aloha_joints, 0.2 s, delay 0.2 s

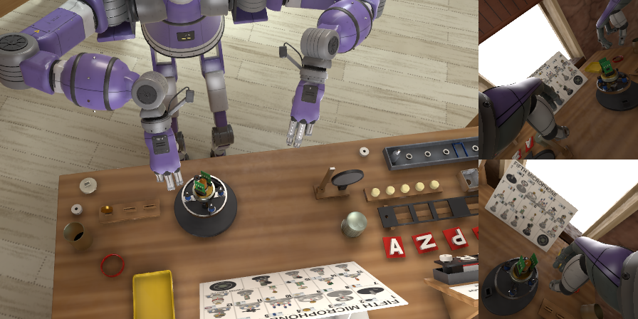R joints 139 39 -101 115 68 -76 79, 530 -79 224, 1 0 -100, 100 2 1, 26, tips 15 27 125, 24 67 125, 6 68 125, -10 40 66. L joints 110 81 -67 131 73 -60 35, 474 230 242, 20 -8 -98, -91 35 -21, 46, tips 15 -16 124, 24 -77 125, 6 -77 125, -10 -40 66. Torso joints 404. Base. Camera 988 -22 1147, -45 10 -89, 17 99 3
[1.917, 1.410, -1.161, 2.295, 1.272, -1.049, 0.613, 0.48, 0.015, -0.016, 0.124, 0.024, -0.077, 0.125, 0.006, -0.077, 0.125, -0.010, -0.040, 0.066, 2.424, 0.676, -1.760, 2.007, 1.193, -1.326, 1.386, 0.27, 0.015, 0.027, 0.125, 0.024, 0.067, 0.125, 0.006, 0.068, 0.125, -0.010, 0.040, 0.066, 0.404, 0.000, 0.000, 0.000]

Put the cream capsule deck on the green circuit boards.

[1.920, 1.411, -1.159, 2.295, 1.275, -1.051, 0.611, 0.49, 0.015, -0.016, 0.124, 0.024, -0.078, 0.125, 0.006, -0.077, 0.125, -0.010, -0.040, 0.066, 2.370, 1.027, -1.852, 2.209, 1.088, -1.142, 1.154, 0.62, 0.015, 0.009, 0.125, 0.024, 0.084, 0.125, 0.006, 0.085, 0.125, -0.010, 0.040, 0.065, 0.403, 0.000, 0.000, 0.000]
